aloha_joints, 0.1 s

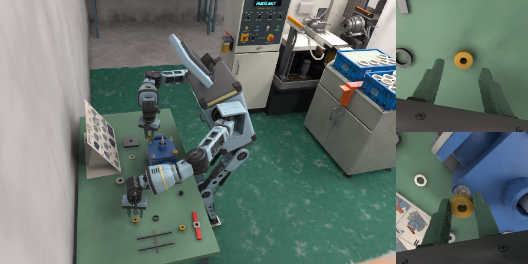R joints 119 -4 -89 78 -85 92 -157, 455 103 198, 0 0 -100, -86 51 0, 29. L joints 111 50 -103 51 99 -75 -105, 594 516 64, 1 0 -100, 96 -27 1, 46. Torso joints 429. Base. Camera 649 1460 1357, -26 -73 -63, -96 28 8
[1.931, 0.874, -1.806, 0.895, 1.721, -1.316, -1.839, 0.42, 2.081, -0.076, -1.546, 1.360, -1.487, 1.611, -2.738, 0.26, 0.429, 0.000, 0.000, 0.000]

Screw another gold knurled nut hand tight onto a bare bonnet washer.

[1.931, 0.874, -1.806, 0.895, 1.721, -1.316, -1.839, 0.42, 2.072, -0.076, -1.553, 1.362, -1.494, 1.602, -2.737, 0.00, 0.429, 0.000, 0.000, 0.000]
